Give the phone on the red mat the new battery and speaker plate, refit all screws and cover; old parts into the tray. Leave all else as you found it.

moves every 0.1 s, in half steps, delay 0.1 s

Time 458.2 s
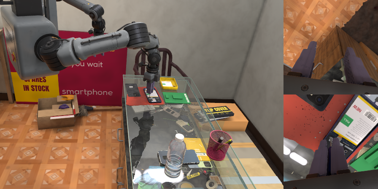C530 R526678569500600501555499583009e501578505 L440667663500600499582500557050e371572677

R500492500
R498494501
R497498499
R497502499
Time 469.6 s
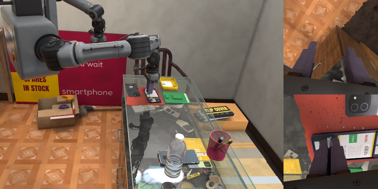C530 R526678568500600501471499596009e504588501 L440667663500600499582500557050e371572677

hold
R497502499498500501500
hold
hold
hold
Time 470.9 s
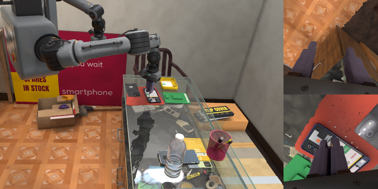C530 R526677567499600500410499543009e503583502 L440667663500600499582500557050e371572677

R502500499500384500500
R503498501500382500500
R501500502500382500500e498494504
R501500502502384499500e500502500
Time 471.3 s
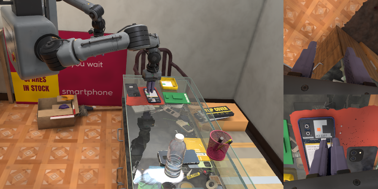C530 R526676568500600500410500456009e501579504 L440667663500600499582500557050e371572677

R501500502500384500500
R501500502500382500500e499498503
R501500502500382500500e502504499
R501500502500384500500e502506496
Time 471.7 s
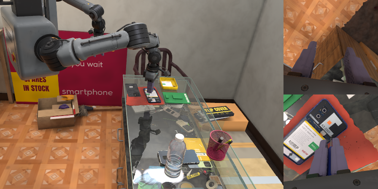C530 R527676568500600500478500402009e501578504 L440667663500600499582500557050e371572677

R499500503500384500500
R499500503500382500500e500502500
R498500501502382499500
R497500499500384500500e501502497
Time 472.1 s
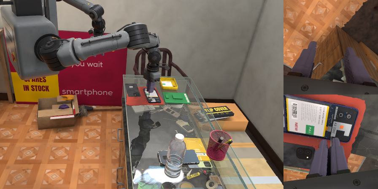C530 R526676569500600500554500416009e501579505 L440667663500600499582500557050e371572677

R498498501500384500500
R498502501500382500500e501502502
R498502501500382500500e502506499
R499502498500384500500e501504497
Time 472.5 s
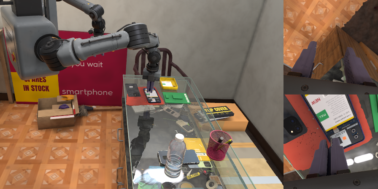C530 R526676569500600500600500501009e501578504 L440667663500600499582500557050e371572677

R499500498500382500500e501500497
R497502499500392500500e501500497
R497504499500434500500
R499506498500476500500
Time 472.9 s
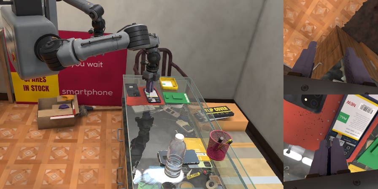C530 R526677569500600500564500577009e501579504 L440667663500600499582500557050e371572677

R500504500
R500506500
hold
hold
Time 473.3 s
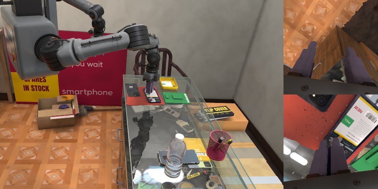C530 R526678568500600500555500584009e501579504 L440667663500600499582500557050e371572677

hold
hold
hold
hold
hold
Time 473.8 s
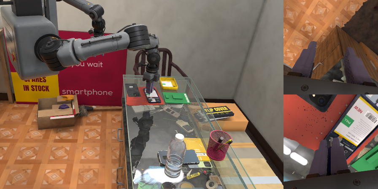C530 R526678568500600500555500584009e501579504 L440667663500600499582500557050e371572677

R500504500500522500500
R500504500500548500500
R500504500500570500500
R500504500500586500500
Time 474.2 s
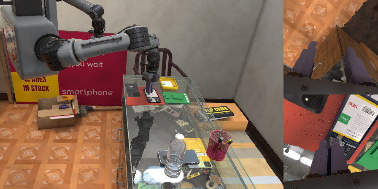C530 R526678569500600500573500568009e502580504 L440667663500600499582500557050e371572677

R500504500500602500500
R502504499500614500500
R502504499500618500500
R502504499500620500500e501504497
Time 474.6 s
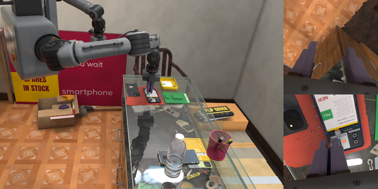C530 R526678569500600501600500496009e503585502 L440667663500600499582500557050e371572677

R501504497500620500500
R501504497500620500500e499496503
R501504497500618500500
R501504497500618500500e500500500
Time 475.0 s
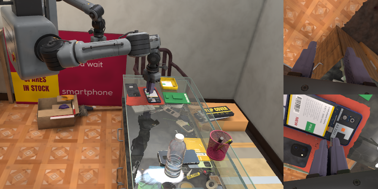C530 R527678568500600500559500419009e503586502 L440667663500600499582500557050e371572677

R498504497501618502500e500500500
R498504497501620502500e501504502
R498504497498618501500e500502500
R498504497498618501500e500500500
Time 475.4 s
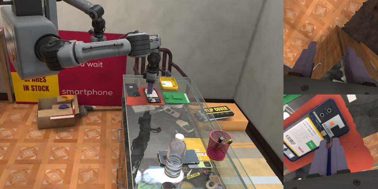C530 R527678568500600501473501404009e503586502 L440667663500600499582500557050e371572677

R496504498500618500500e500498500
R497504499500620500500
R497504499500618500500e500500500
R497504499500618500500
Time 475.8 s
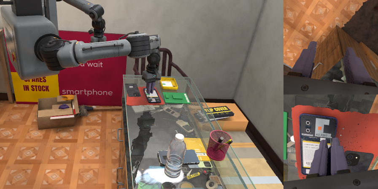C530 R526678568500600500408500462009e503586501 L440667663500600499582500557050e371572677

R497504499501618502500e500500500
R497504499501620502500e499498498
R497504499500618500500e498496501
R496504500500616500500e500500500
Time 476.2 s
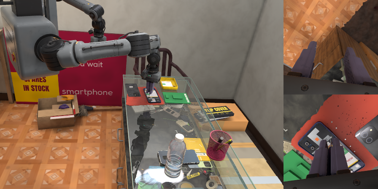C530 R526678568500600501408500539009e503586501 L440667663500600499582500557050e371572677

R497502499498606501500
R498502501499590503500
R498502501501552502500
R497502499500516500500
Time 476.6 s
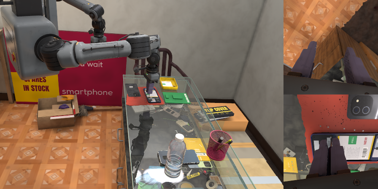C530 R526678568500600500468500595009e504588501 L440667663500600499582500557050e371572677

R497502499500502500500
hold
hold
hold
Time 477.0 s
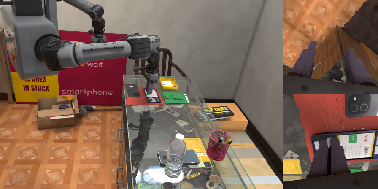C530 R526678568500600501470500596009e504588501 L440667663500600499582500557050e371572677

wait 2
R499496498
R499490498500492500500
R500490500500450500500e496480505
R502496499500406500500e495476507
R502498499500388500500
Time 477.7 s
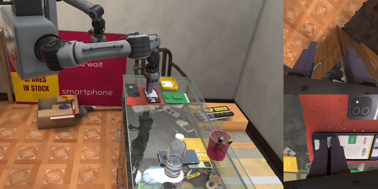C530 R525677568500600500455500589009e503586501 L439667663500600499582500557050e371572677

R502500499500384500500
R502500499500384500500e493476508
R503500501500382500500
R503500501499382498500
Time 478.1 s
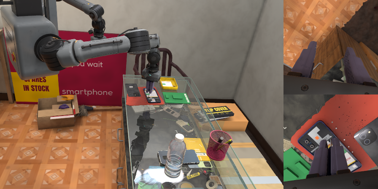C530 R526677567499600500406499533009e502582502 L440667663500600499582500557050e371572677

R503500501499384498500
R503498501500384500500
R501500502500384500500e500500500
R501500502500382500500
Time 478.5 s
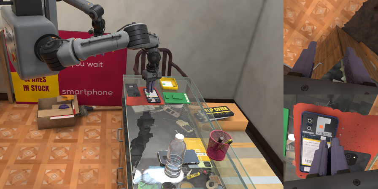C530 R526676568500600500422500438009e501578504 L440667663500600499582500557050e371572677

R501500502500382500500e502506499
R501500502500384500500
R500500500500384500500e502504499
R499498503500382500500e502506496
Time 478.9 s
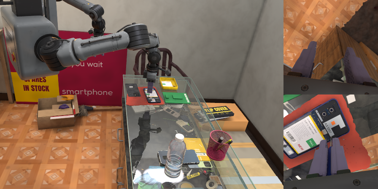C530 R526677568500600500489500401009e501578504 L440667663500600499582500557050e371572677

R498500501500384500500e502504499
R498500501500384500500e500500500
R498500501500382500500e499500503
R498500501500382500500e498498501
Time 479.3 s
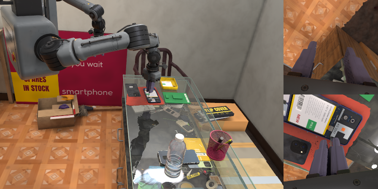C530 R526676568500600500579500438009e501579504 L440667663500600499582500557050e371572677

R498500501500382500500e500498500
R498502501500384500500e500500500
R497502499500384500500e500500500
R497502499500384500500e502506499
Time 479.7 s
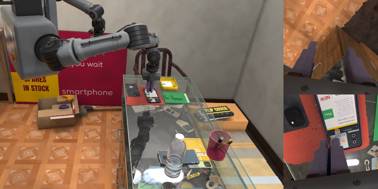C530 R526677569500600500597500523009e501579504 L440667663500600499582500557050e371572677

R499502498500390500500
R499504498500432500500
R500504500500478500500
R500506500
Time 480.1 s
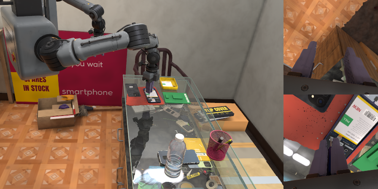C530 R525677568500600500559500581009e501578504 L440667663500600499582500557050e371572677

R500506500500500500500
hold
hold
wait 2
R500504500500522500500
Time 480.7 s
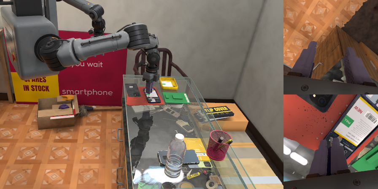C530 R525678568500600500555500583009e501579504 L440667663500600499582500557050e371572677

R500504500500548500500
R500504500500570500500
R500504500500586500500
R500504500500602500500
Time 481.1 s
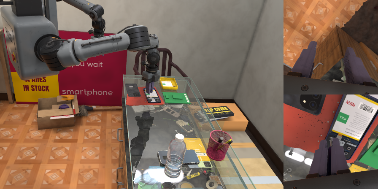C530 R526678569500600500579500562009e502581504 L440667663500600499582500557050e371572677

R502504499500614500500
R501504497501618502500
R501504497500618500500e502508496
R501504497500618500500
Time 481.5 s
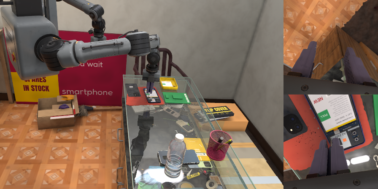C530 R526678569500600500600500496009e503586502 L440667663500600499582500557050e371572677

R501504497500618500500e500500500
R501504497498620501500e499498503
R499504498498618501500e500502500
R499504498500618500500e500500500
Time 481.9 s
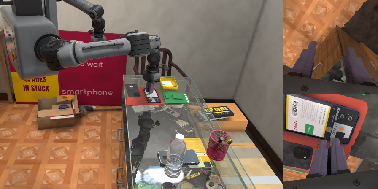C530 R526678568500600500549500413009e503586502 L440667663500600499582500557050e371572677

R498504497500620500500e500500500
R498504497500620500500e499496498
R498504497500618500500
R496504498500618500500e501502497
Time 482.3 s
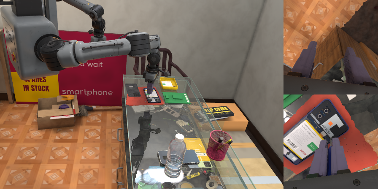C530 R526678568500600500462500407009e503585502 L440667663500600499582500557050e371572677

R496504498501618502500
R497504499501618502500e500500500
R497504499498620501500e499498503
R497504499498620501500e499496503
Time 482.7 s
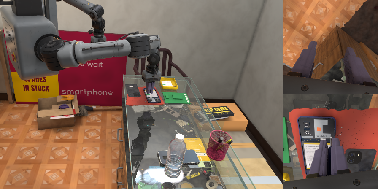C530 R526678568500600501404500472009e503586501 L440667663500600499582500557050e371572677

R497504499500618500500e500500500
R497502499500618500500e500502500
R497502499500616500500e500500500
R497502499500606500500
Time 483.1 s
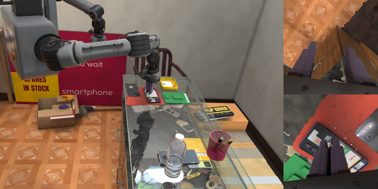C530 R525678568500600500419500558009e503586501 L440667663500600499582500557050e371572677

R497502499501590502500
R497502499499552503500
hold
hold
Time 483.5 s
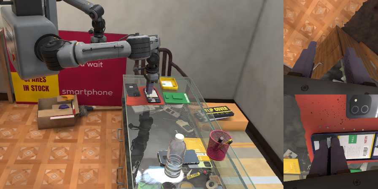C530 R525678568500600501468499595009e504588501 L440667663500600499582500557050e371572677

R499502498500500500500
hold
hold
hold
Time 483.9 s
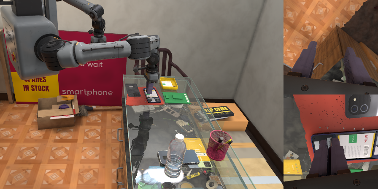C530 R525678568500600501471500596009e504588501 L440667663500600499582500557050e371572677

hold
hold
hold
R498496501
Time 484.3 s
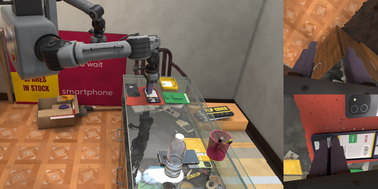C530 R525678568500600501471499596009e504588501 L440667663500600499582500557050e371572677

R497490499498492501500e497486506
R500490500500450500500e496480500
R502494499500406500500e496480500
R502498499500386500500
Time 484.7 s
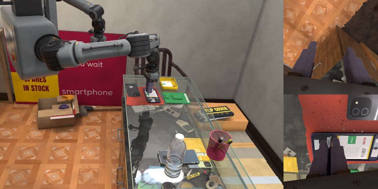C530 R525677568500600500455500589009e503586501 L440667663500600499582500557050e371572677

R502500499500384500500e494478506
R502500499500384500500
R502500499500382500500
R503500501500384500500e493476508
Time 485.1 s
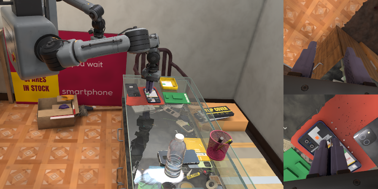C530 R525676567500600500402500522009e502581502 L440667663500600499582500557050e371572677

R503500501500384500500e496486505
R503500501500382500500
R501502502500384500500e500502500
R501498502502384499500
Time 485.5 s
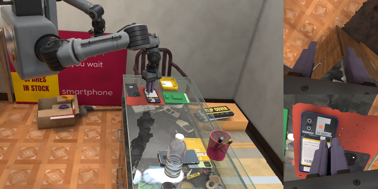C530 R526677567500600500416500446009e501578504 L440667663500600499582500557050e371572677

R501500502500382500500e501502497
R501500502499382498500e503508501
R501500502499384498500
R499500503500384500500e499498503
